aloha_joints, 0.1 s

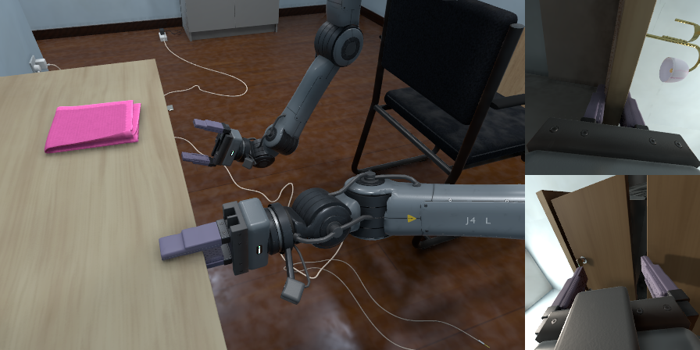R joints -8 -2 -9 48 26 74 108, 417 -223 563, 91 -1 42, 42 -1 -91, 94. L joints -10 32 -39 105 43 -2 -68, 505 233 719, 100 0 0, 0 0 100, 27. Torso joints 266. Base. Camera 482 505 1081, -25 -70 -67, -95 33 1
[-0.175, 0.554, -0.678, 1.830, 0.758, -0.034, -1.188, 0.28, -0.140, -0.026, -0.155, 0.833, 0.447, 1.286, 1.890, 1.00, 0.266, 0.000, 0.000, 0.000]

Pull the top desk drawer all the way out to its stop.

[-0.178, 0.554, -0.679, 1.829, 0.760, -0.031, -1.187, 0.00, -0.125, -0.020, -0.165, 0.862, 0.441, 1.246, 1.887, 1.00, 0.266, 0.000, 0.000, 0.000]
